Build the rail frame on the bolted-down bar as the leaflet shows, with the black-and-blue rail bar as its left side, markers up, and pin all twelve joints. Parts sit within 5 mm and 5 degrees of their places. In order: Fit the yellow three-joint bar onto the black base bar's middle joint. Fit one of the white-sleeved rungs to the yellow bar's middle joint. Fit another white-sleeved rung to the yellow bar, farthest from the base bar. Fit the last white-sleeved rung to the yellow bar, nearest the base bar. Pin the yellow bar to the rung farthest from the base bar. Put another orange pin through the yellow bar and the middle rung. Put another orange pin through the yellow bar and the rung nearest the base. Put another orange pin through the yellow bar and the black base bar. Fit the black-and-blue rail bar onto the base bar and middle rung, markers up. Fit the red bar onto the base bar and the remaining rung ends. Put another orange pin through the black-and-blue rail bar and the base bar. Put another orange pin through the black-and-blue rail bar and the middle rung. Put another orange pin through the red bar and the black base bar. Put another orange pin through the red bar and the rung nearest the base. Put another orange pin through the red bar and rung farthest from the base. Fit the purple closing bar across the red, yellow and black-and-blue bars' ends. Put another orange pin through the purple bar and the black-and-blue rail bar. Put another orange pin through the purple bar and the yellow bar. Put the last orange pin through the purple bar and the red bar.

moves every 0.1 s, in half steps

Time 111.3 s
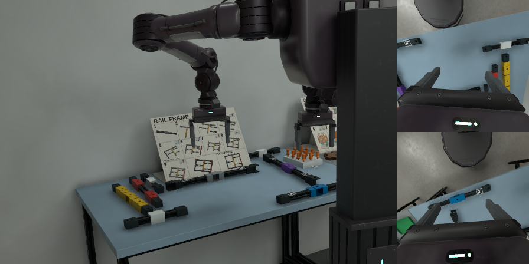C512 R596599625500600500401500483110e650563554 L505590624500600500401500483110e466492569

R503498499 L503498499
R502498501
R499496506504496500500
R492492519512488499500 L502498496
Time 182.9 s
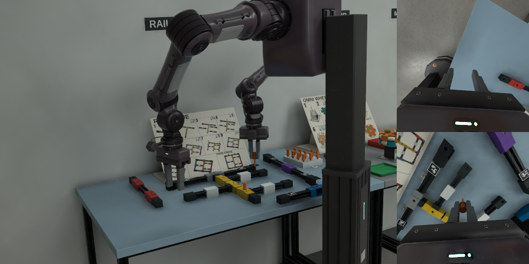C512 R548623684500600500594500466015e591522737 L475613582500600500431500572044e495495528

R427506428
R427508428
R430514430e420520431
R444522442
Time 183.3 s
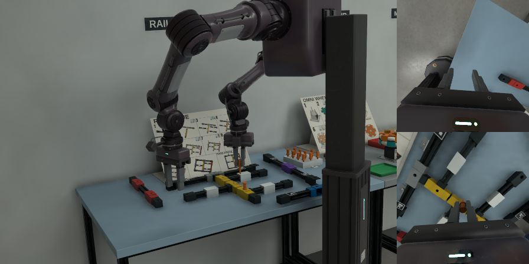C512 R532625668500600500594500466015e573528723 L475613582500600500430500572044e495495528

R463526463
R484522482
R496510495
hold
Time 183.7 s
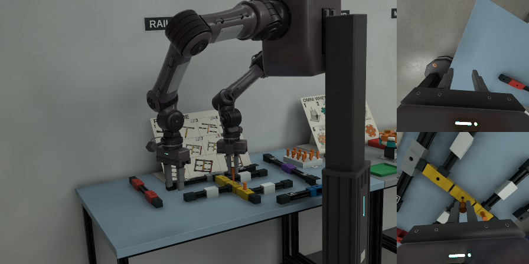C512 R526630663500600500594500466015e569530717 L475613582500600500430500572044e495495528

hold
hold
R503504501
R503510501
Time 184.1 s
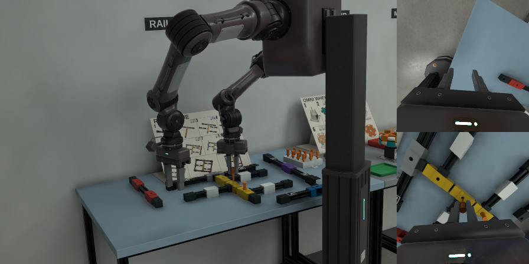C512 R526630663500600500594500466015e569530717 L475613582500600500431500572044e495495528

R503518501
R503522501
R503526501
R503528501
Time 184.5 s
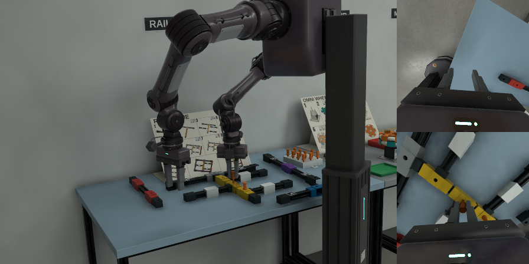C512 R526635663500600500594500466015e569532715 L475613582500600500431500572044e495495528

R502524499
R503518501
R503510501
hold
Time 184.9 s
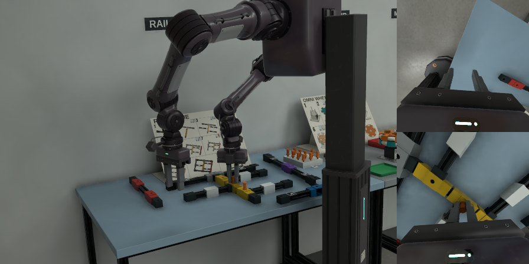C512 R526639663500600500594500466015e569534714 L475613582500600500430500572044e495495528

hold
R503502501500500500510
hold
hold
hold
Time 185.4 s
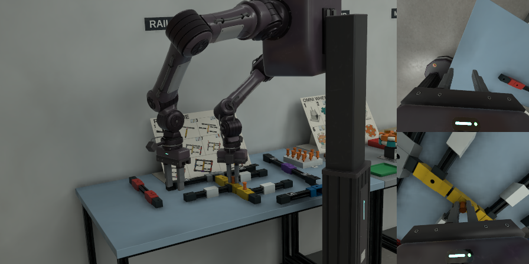C512 R526639663500600500594500466023e569534714 L475613582500600500430500572044e495495528

R504502499
hold
R502486499
R502466499
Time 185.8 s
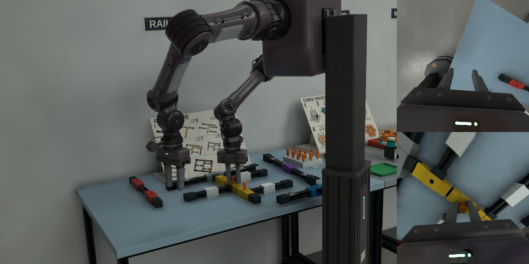C512 R526639663500600500594500466025e569534714 L475613582500600500430500572044e495495528

R503452503
R507448510
R522454523
R539466544e527476546
